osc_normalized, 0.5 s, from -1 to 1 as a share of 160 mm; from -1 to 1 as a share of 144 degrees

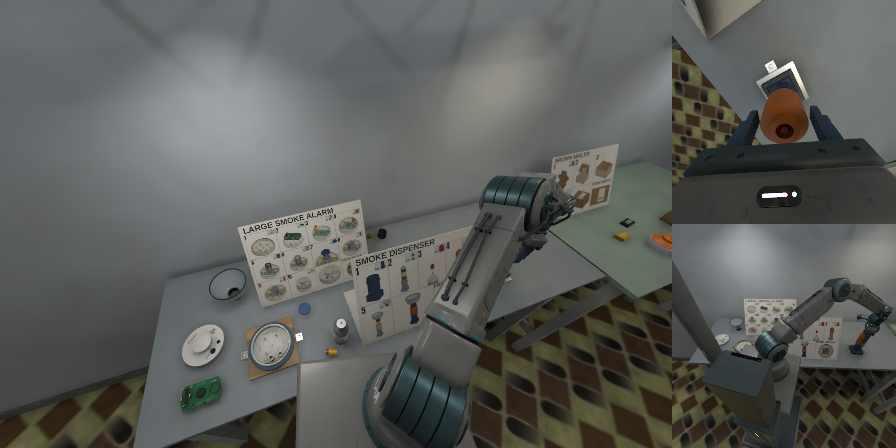R 461 -516 146, 1 0 -100, 99 -17 1, 73. Base. Camera 4 143 805, 70 -6 -72, -9 -100 0

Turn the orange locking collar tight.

[-0.006, 0.000, -0.001, -0.007, 0.001, 0.444, -0.33, 0.000, 0.000, 0.000]
